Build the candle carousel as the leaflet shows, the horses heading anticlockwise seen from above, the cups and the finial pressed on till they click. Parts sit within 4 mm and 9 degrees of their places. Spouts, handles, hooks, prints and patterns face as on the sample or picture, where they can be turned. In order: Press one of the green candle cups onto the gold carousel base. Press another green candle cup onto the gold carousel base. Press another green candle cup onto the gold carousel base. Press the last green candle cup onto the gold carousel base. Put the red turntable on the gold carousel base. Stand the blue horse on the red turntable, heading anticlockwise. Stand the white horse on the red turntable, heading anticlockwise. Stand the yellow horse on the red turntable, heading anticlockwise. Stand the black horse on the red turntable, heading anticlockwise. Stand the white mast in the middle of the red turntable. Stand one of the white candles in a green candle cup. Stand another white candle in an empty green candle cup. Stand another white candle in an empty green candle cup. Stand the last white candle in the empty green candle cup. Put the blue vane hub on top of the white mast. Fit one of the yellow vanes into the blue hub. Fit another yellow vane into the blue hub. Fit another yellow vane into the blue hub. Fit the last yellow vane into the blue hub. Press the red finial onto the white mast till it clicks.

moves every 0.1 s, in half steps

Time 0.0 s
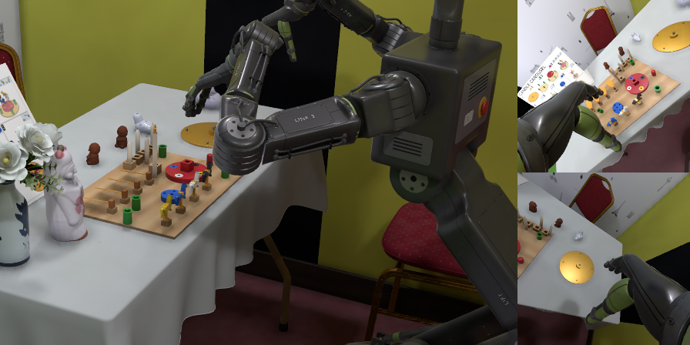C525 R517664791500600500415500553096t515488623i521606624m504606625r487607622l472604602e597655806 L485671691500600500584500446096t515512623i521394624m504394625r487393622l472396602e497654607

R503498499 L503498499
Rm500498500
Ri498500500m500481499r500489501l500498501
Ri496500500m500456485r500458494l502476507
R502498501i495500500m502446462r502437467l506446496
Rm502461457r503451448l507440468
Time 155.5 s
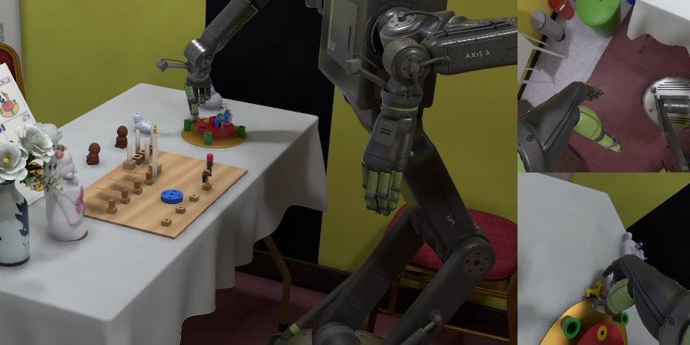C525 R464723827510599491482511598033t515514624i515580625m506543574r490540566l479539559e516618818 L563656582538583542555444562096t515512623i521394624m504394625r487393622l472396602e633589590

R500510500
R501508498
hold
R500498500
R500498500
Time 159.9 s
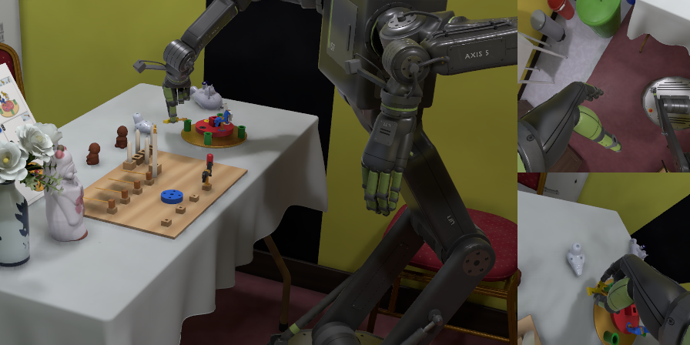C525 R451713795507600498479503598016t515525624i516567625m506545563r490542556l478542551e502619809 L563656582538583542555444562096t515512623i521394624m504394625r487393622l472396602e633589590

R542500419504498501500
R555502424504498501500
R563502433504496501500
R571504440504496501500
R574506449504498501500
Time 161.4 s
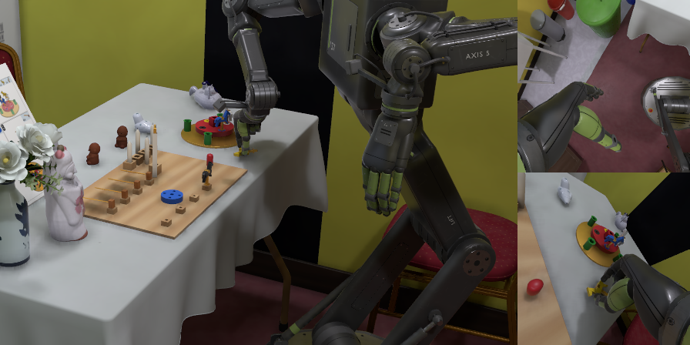C525 R500722768502600509472492596016t515525624i515567625m506545563r490542556l478542551e495635799 L563656582538583542555444562096t515512623i521394624m504394625r487393622l472396602e633589590

hold
hold
R499502502
R499506502
R501510503
R501510503
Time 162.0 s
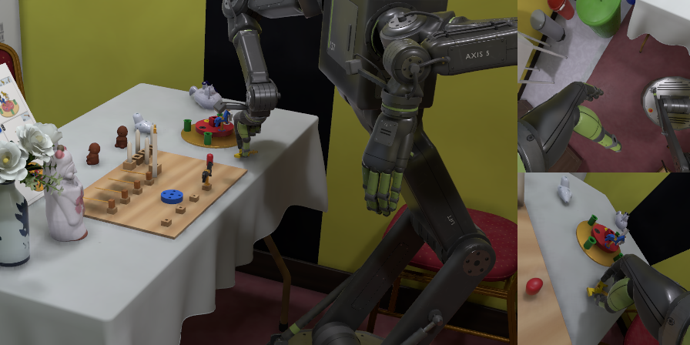C525 R500723768502600509472492596016t515525624i515567625m506545563r490542556l478542551e495635799 L563656582538583542555444562096t515512623i521394624m504394625r487393622l472396602e633589590

R499508502
R498508499
R500506500
R500498500
hold
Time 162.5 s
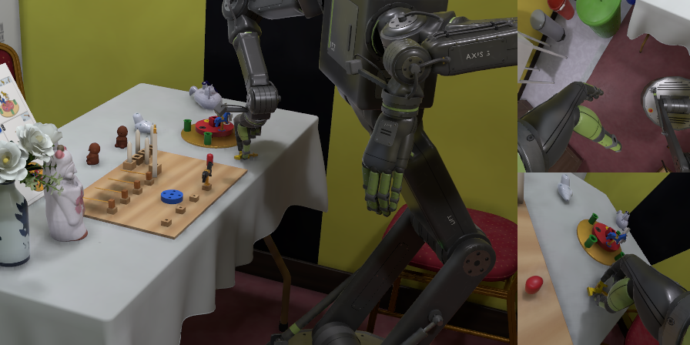C525 R500724768502600509472492596016t514525624i515567625m506545562r490542556l478542551e495636799 L563657582538583542555444562096t515512623i521394624m504394625r487393622l472396602e633589590

hold
hold
hold
hold
Rt500507499i501492498
Rt500502500i500498500
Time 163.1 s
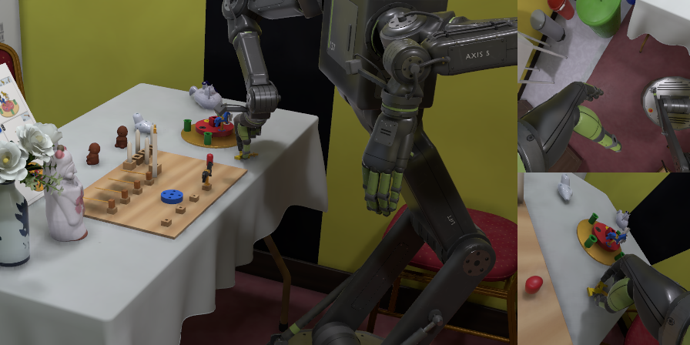C525 R500724768502600509472492596016t514525624i515567625m506545562r490542556l478542551e495636799 L563656582538583542555444562096t515512623i521394624m504394625r487393622l472396602e633589590

Rt500499500i500501500
Rt500497500i500504500
Rt500495500i500507500m500500501r500500501
Rt500487500i500514500m500499505r500498503l500498504
Rt501490500i500511500m500499506r500498506l500499503
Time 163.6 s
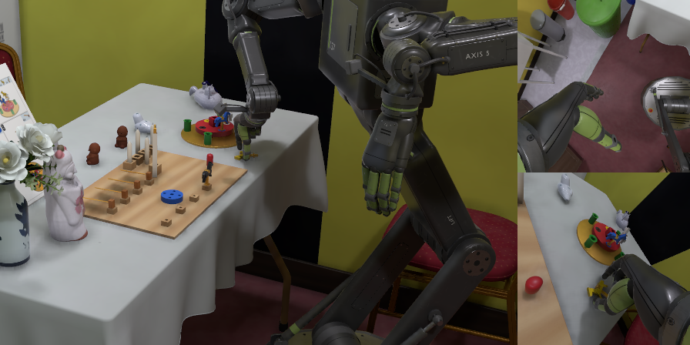C525 R500724768502600509472492596027t514518624i515575625m506545564r490542558l478541552e495636799 L563656582538583542555444562096t515512623i521394624m504394625r487393622l472396602e633589590

Rm500500506r500499504l501498504
Rm500500506l501498503
Rm500499505r500500502l501499503
hold
Rm500500502r500500502l500500502
R497496501r500500502
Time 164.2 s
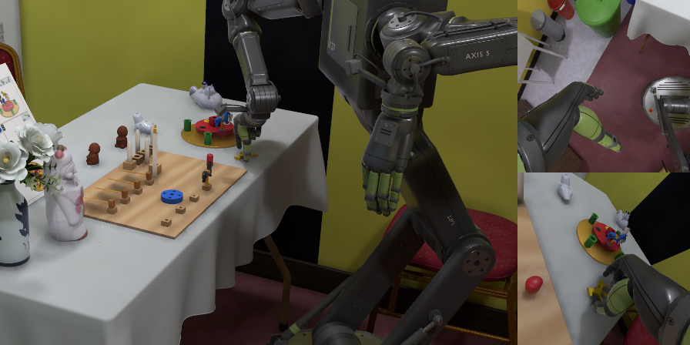C525 R500724768502600509472492596036t515511624i515582625m506543574r490540563l479539558e495636799 L563656582538583542555444562096t515512623i521394624m504394625r487393622l472396602e633589590

R497484501r500500502l500500501
R500472500r500500502l500501501
R500462500
R500460500
R500474500
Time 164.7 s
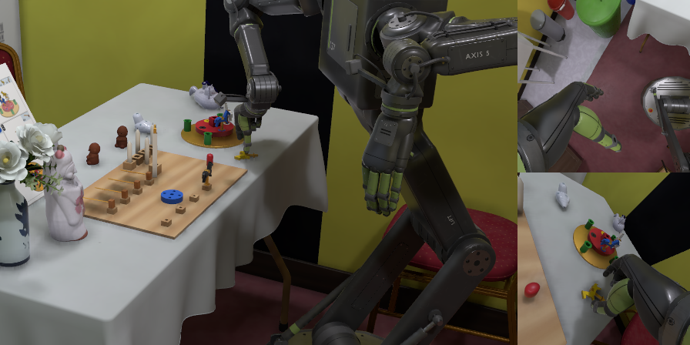C525 R500717768502600509472492596036t515511624i515582625m506544574r490540566l478539560e497632801 L563656582538583542555444562096t515512623i521394624m504394625r487393622l472396602e633589590

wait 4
R499500502
hold
R499500502
hold
hold
hold
Rt500497501i500505501
Rt500489501i500513501
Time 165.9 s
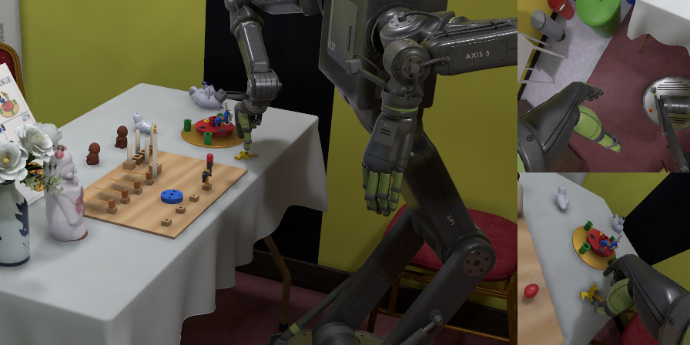C525 R500716768502600509472492596040t515509625i515585626m506544574r490540566l478539560e497632802 L563656582538583542555444562096t515512623i521394624m504394625r487393622l472396602e633589590

Rt500482500i500518500
Rt500481499i501515499
Rt500487498i501510498
hold
Ri500503499
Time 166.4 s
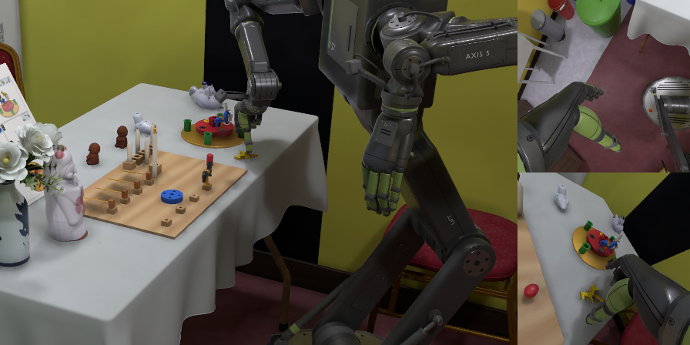C525 R500716768502600509472492596072t515487623i515605624m506544574r490540566l478539560e497632802 L563656582538583542555444562096t515512623i521394624m504394625r487393622l472396602e633589590

hold
R500498500500502500500t500507502i499494502
R502492501499508502500t500512502i500488502
R502488501499516502500t500513501i500488501
R502486501499524504500t500511498i500489496
R502488501498528506500t500509493i500490490
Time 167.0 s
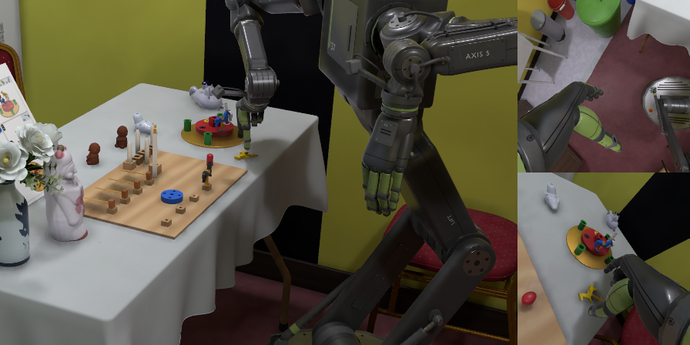C525 R500714768501600508483492598050t515502624i515590625m506544574r490540566l478539560e497631802 L563656582538583542555444562096t515512623i521394624m504394625r487393622l472396602e633589590

R502490501498530506500t500511487i501488483
R501492503499530504500t501510485i501490487
R501494503501532504500t501511489i501490493
R502494501500532506500t501512494i501490498
R501494498500530506500i501494499
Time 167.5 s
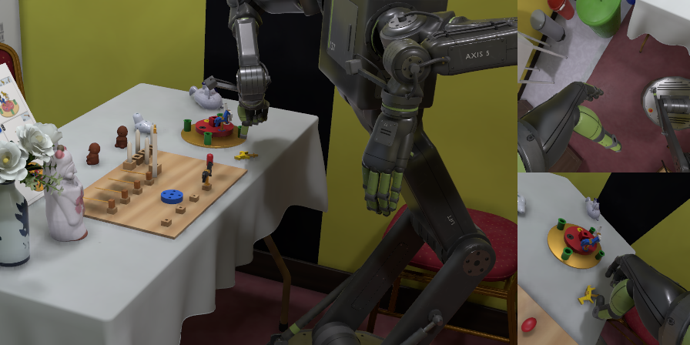C525 R501712768498600508513492599023t516520607i517572608m506544574r490540566l478539560e498631803 L563656582538583542555444562096t515512623i521394624m504394625r487393622l472396602e633589590

R500494500500530506500t500503499i500495500
R502494501501532504500i500497500
R502494501501532504500t500499500
R503494499500532506500t500503500
R503494499502532507500t500501500
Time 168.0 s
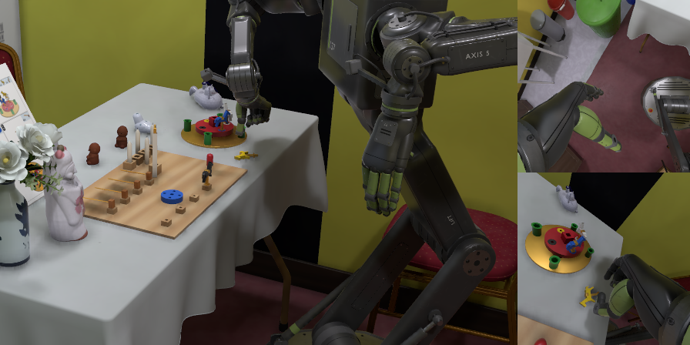C525 R502710768495599510541493591016t517524606i517567608m506544574r490540566l478539560e499631804 L563656582538583542555444562096t515512623i521394624m504394625r487393622l472396602e633589590

R502494501502530505500t500502499i500497499m500500499r500500499l500500499
R503496499502530505500t500501500i500499500m500499500r500499500l501500500
R504496499502532505500t501502499i501498499m500500499r500500499l501500500
R503496499502532505500t501501500i500501500m500500501r500500501e499494502
R504496499503530503500
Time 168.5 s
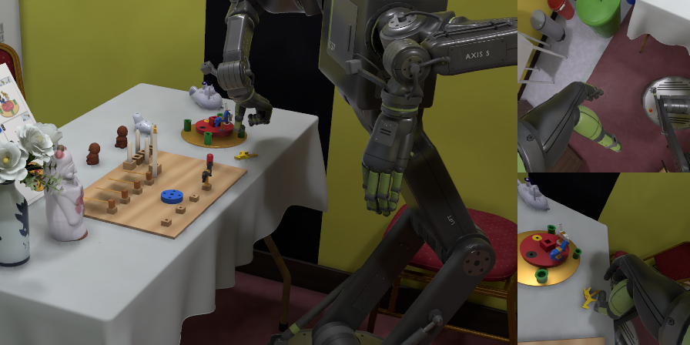C525 R503709768494599514566494574012t517527606i518565607m506543574r490540566l479539559e500631805 L563656582538583542555444562096t515512623i521394624m504394625r487393622l472396602e633589590

R504498499503530503500t500500501
R504500499504532506500
R504502499504532506500
R505502498503532503500
R504502499503530503500
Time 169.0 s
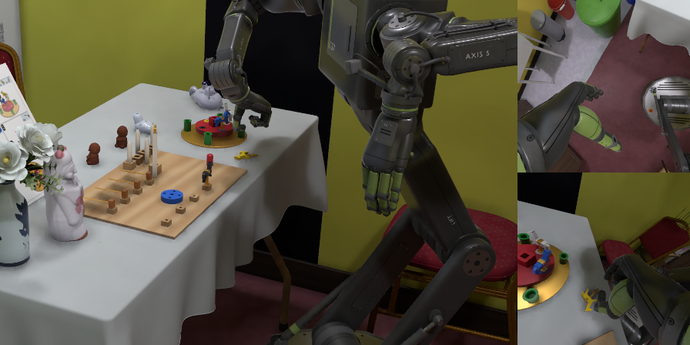C525 R504709768495598520586494552013t517527607i518566607m506543575r490540566l479539559e501630806 L563656582538583542555444562096t515512623i521394624m504394625r487393622l472396602e633589590

R503502499505530504500
R503502499506532502500
R503504499506532502500
R503504499506532502500
R503504499504530501500
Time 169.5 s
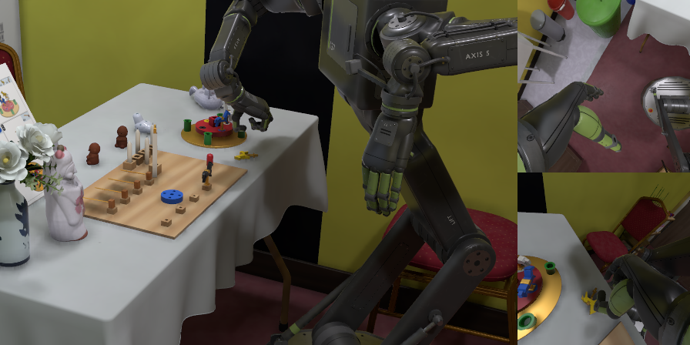C525 R505710767499597526597495524013t517527607i518566607m506543575r490540566l479539559e502631807 L563656582538583542555444562096t515512623i521394624m504394625r487393622l472396602e633589590

R502504501506530502500
R503504499506532502500
R503504499506532502500
R502504501506530502500
R500504500506532502500
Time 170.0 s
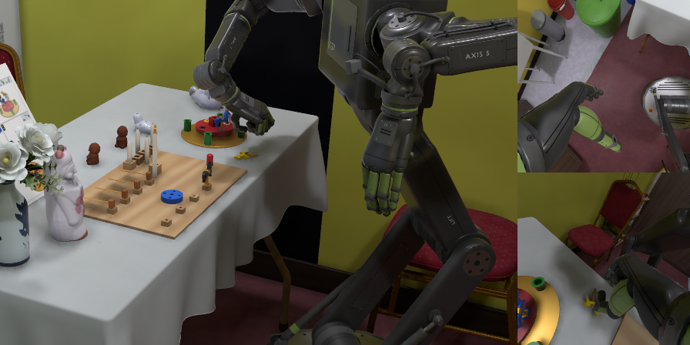C525 R506712767506595531600496495013t517527607i518566607m506543575r490540566l479539559e504630808 L563656582538583542555444562096t515512623i521394624m504394625r487393622l472396602e633589590

R500504500504532499500
R500504500504532499500
R500506500506530500500
R499506502506530500500
R499504502505532498500
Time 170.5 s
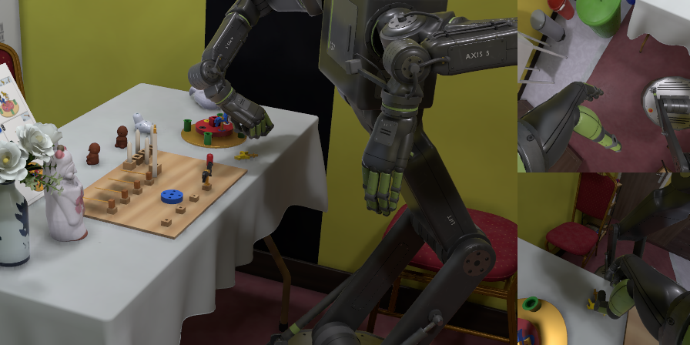C525 R507713767515593533594497466013t517527607i518566607m506543575r490540566l479539559e506630810 L563656582538583542555444562096t515512623i521394624m504394625r487393622l472396602e633589590

R499504502505532498500
R500506500505530498500
R499506502505532498500e506490506
R499504502505532498500
R497504501505532498500
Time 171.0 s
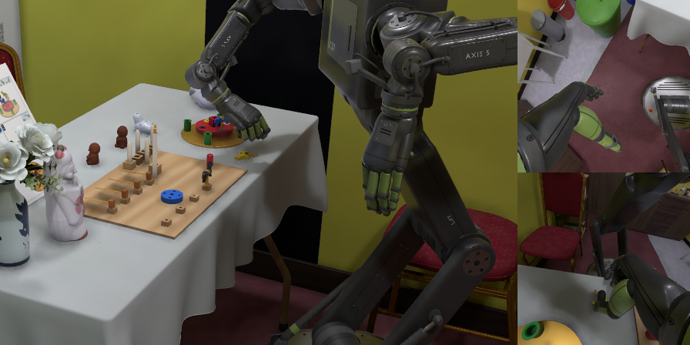C525 R507714768526591531581497441013t517527607i518566607m506543575r490540566l479539559e508628812 L563656582538583542555444562096t515512623i521394624m504394625r487393622l472396602e633589590

R499506502505530498500
R499506502505530498500
R499504502505532498500
R497504501503532497500
R497506501504530495500
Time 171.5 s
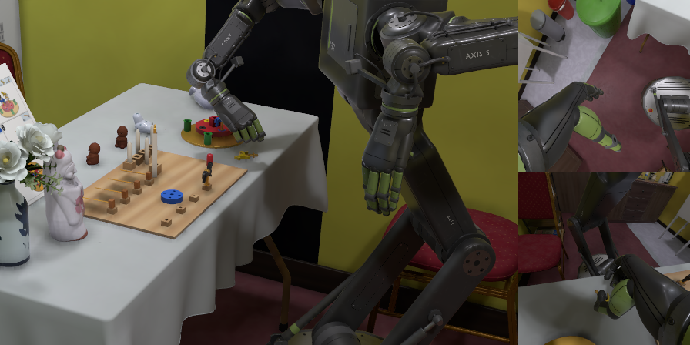C525 R507716768539589526558498419013t517527607i518566607m506543575r490540566l479539559e511628814 L563656582538583542555444562096t515512623i521394624m504394625r487393622l472396602e633589590

R497506503504530495500
R497506503504532495500
R499506502503530497500
R499508502503530497500
R499510502501530496500
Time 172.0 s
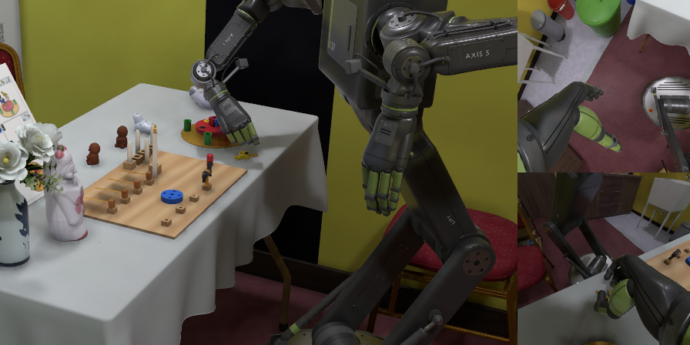C525 R507718768548586516533499405013t517527607i518566607m506543575r490540566l479539559e514627815 L563656582538583542555444562096t515512623i521394624m504394625r487393622l472396602e633589590

R499512504501524496500
R499512502501518496500
R500508500
hold
R498500499
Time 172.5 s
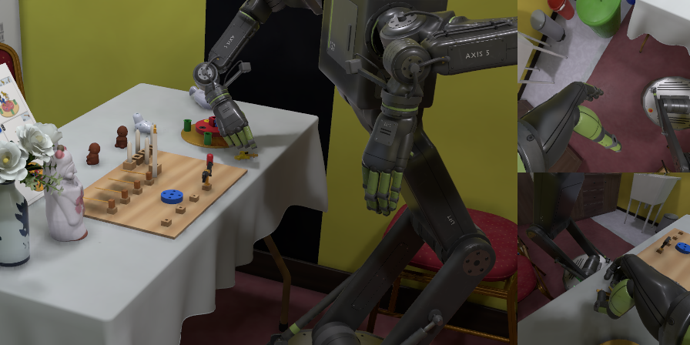C525 R507720768553585510519499402013t517527607i518566607m506543575r490540566l479539559e515627816 L563656582538583542555444562096t515512623i521394624m504394625r487393622l472396602e633589590

hold
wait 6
R500504500
R498508499500502500500
R498510499
R498510499
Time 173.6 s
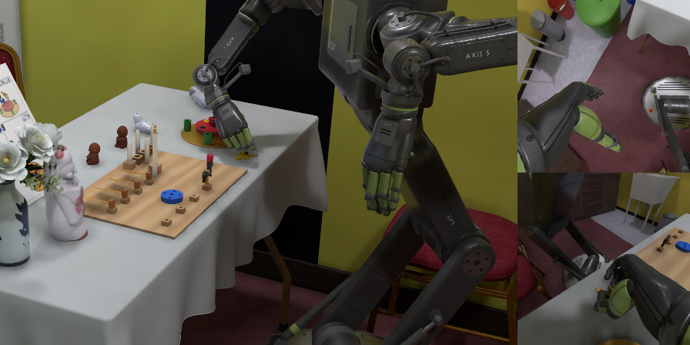C525 R507722768552585509518499402013t517527607i518566607m506543575r490540566l479539559e515628815 L563656582538583542555444562096t515512623i521394624m504394625r487393622l472396602e633589590

R500510500
R500510500
R498512499
R499512497
R501510498
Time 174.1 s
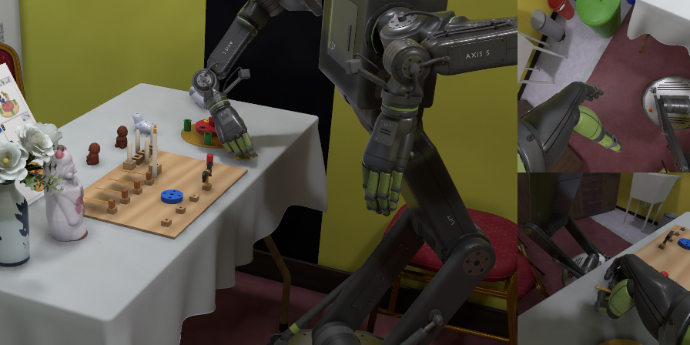C525 R507725768553585509519499402013t517527607i518566607m506543575r490540566l479539559e513630814 L563656582538583542555444562096t515512623i521394624m504394625r487393622l472396602e633589590

R500510500
R498510499
R498510499
R500510500
R500498500
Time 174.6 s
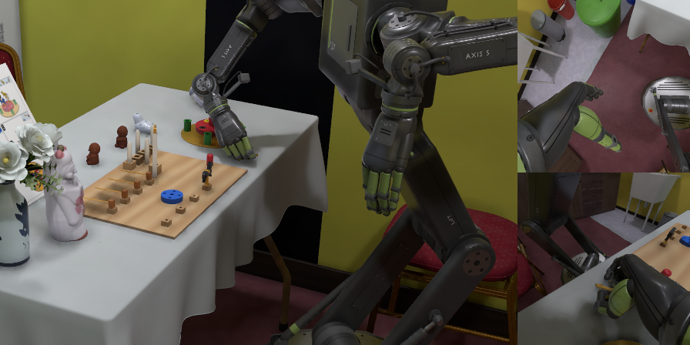C525 R507728768553585509518499402013t518527606i518566607m506543575r490540566l479539559e513632813 L563656582538583542555444562096t515512623i521394624m504394625r487393622l472396602e633589590

Rt499500500
hold
hold
hold
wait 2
R501500503
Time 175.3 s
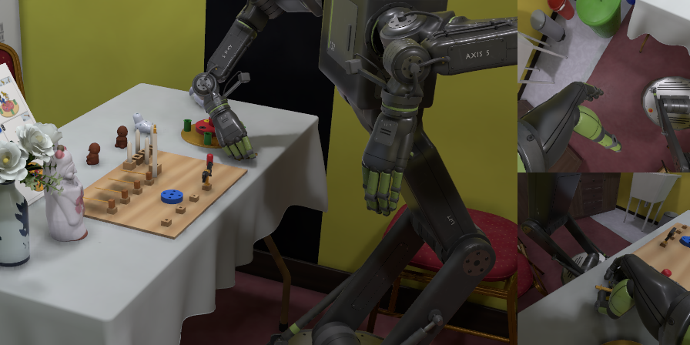C525 R507727768553585509518499402013t517527607i518566607m506543575r490540566l479539559e513632813 L563656582538583542555444562096t515512623i521394624m504394625r487393622l472396602e633589590

R505500504499498502500
R506504502
R502508501
R500498500
hold
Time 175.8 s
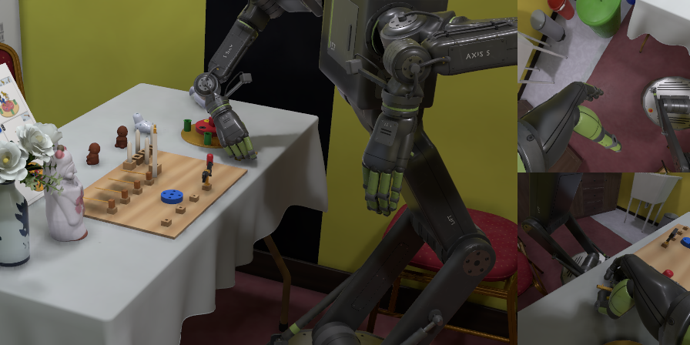C525 R508728768551585509519499402013t517527607i518566607m506543575r490540566l479539559e513631814 L563656582538583542555444562096t515512623i521394624m504394625r487393622l472396602e633589590

hold
hold
R498500499
Rr500500499
hold
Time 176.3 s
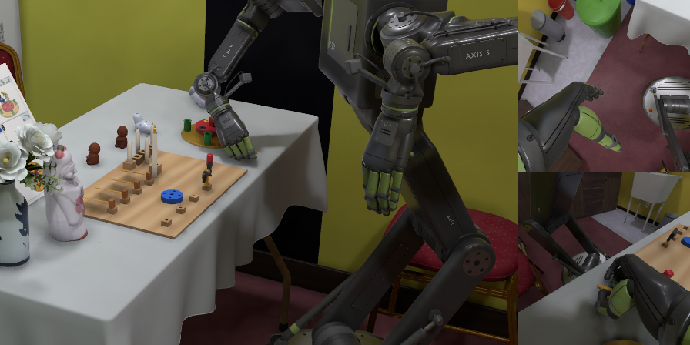C525 R508728768552585509519499402013t517527607i518566607m506543575r490540566l479539559e513631814 L563656582538583542555444562096t515512623i521394624m504394625r487393622l472396602e633589590

hold
R500498500
R500490500
R500482500
R498480499500496500500
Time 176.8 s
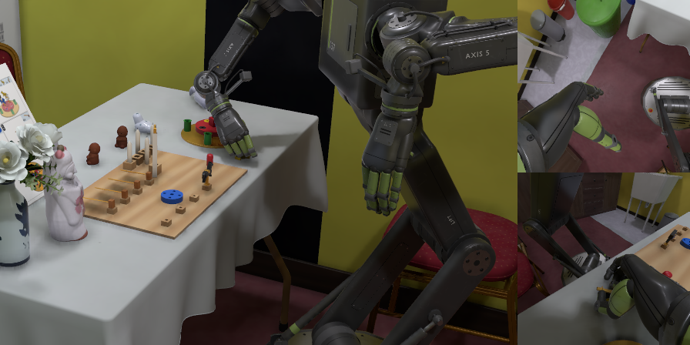C525 R508726768552585510519499402013t517527607i518566607m506543575r490540566l479539559e514630814 L563656582538583542555444562096t515512623i521394624m504394625r487393622l472396602e633589590

R496480499499490502500
R494482498501480503500
R493482496499472502500
R492484491499470504500
R490486492499470504500
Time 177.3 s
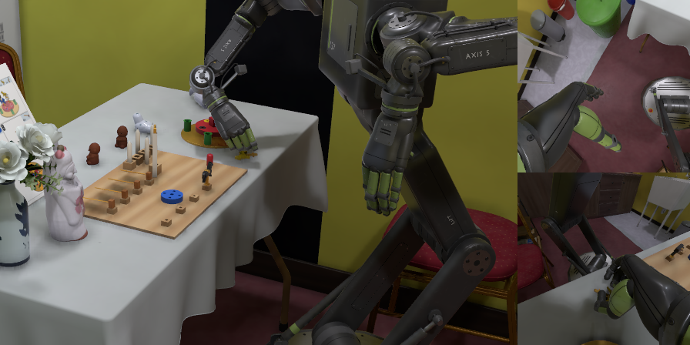C525 R506721768546587518538500407013t517527607i518566607m506543575r490540566l479539559e512629814 L563656582538583542555444562096t515512623i521394624m504394625r487393622l472396602e633589590

R491488490499468502500
R491490490499468504500
R491494490497468503500
R489498490497470503500
R488504492499470502500
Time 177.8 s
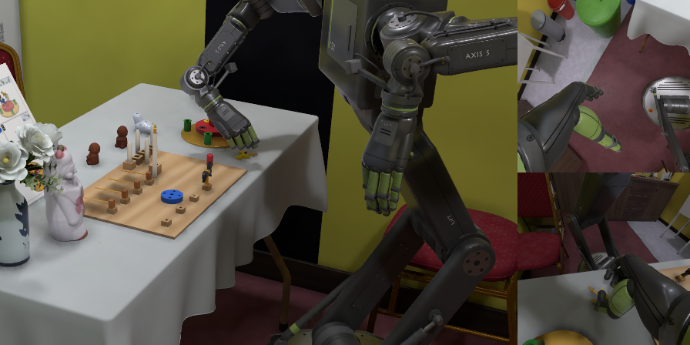C525 R503720766536589529563499422013t517527607i518566607m506543575r490540566l479539559e507632810 L563656582538583542555444562096t515512623i521394624m504394625r487393622l472396602e633589590

R489508494499468502500
R489510496497468503500
R489510496497472503500
R492512497497478501500
R494514498497484501500
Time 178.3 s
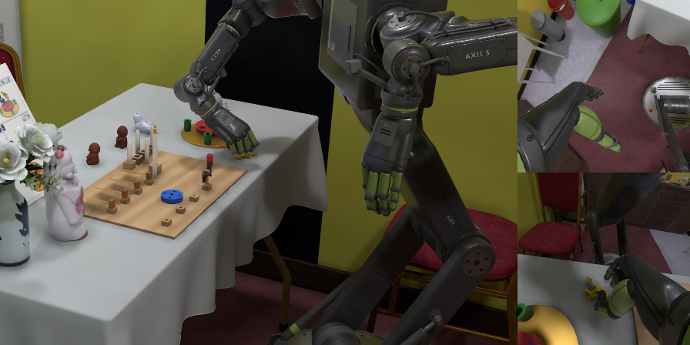C525 R500723765526590535581500442013t517527607i518566607m506543575r490540566l479539559e502636805 L563656582538583542555444562096t515512623i521394624m504394625r487393622l472396602e633589590

hold
R498502499500498500500
hold
hold
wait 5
R499500502
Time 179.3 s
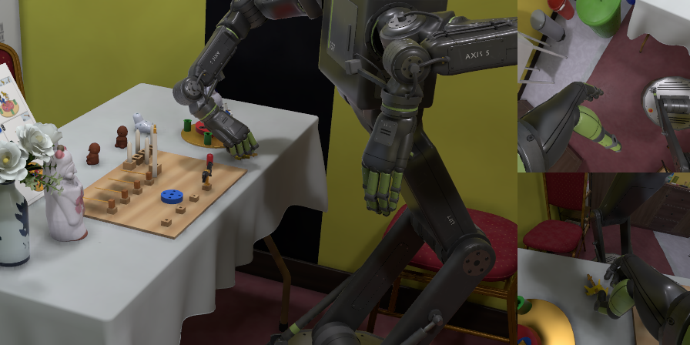C525 R499724764524590536583500445013t517527607i518566607m506543575r490540566l479539559e501636804 L563656582538583542555444562096t515512623i521394624m504394625r487393622l472396602e633589590

R499504504
R501508504500502500500
R501510504
R499510502
R500510500
